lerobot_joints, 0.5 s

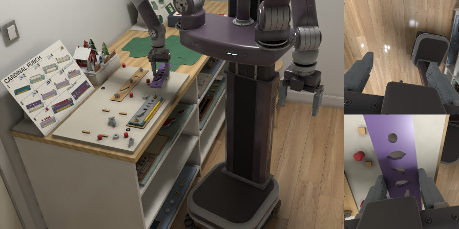R joints 88 56 24 131 0 -31 67, 66 -374 96, 0 0 -100, -41 91 0, 55. L joints 38 23 11 105 0 41 -38, 362 424 341, 0 0 -100, 0 -100 0, 94. Torso joints 862. Base. Camera 1393 782 1048, -63 -53 -56, -60 80 -7
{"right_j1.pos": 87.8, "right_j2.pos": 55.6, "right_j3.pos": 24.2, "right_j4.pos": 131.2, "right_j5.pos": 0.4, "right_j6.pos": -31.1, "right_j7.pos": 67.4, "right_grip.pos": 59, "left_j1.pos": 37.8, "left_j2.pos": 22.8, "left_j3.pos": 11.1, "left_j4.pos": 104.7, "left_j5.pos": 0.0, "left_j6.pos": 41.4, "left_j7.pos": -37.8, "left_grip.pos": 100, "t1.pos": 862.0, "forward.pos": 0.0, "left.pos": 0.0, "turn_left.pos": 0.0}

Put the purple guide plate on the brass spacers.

{"right_j1.pos": 46.3, "right_j2.pos": 55.6, "right_j3.pos": 19.3, "right_j4.pos": 134.0, "right_j5.pos": -0.5, "right_j6.pos": -28.5, "right_j7.pos": 115.3, "right_grip.pos": 48, "left_j1.pos": 37.9, "left_j2.pos": 22.1, "left_j3.pos": 12.1, "left_j4.pos": 104.0, "left_j5.pos": 0.0, "left_j6.pos": 41.9, "left_j7.pos": -37.9, "left_grip.pos": 100, "t1.pos": 860.1, "forward.pos": 0.0, "left.pos": 0.1, "turn_left.pos": 0.0}
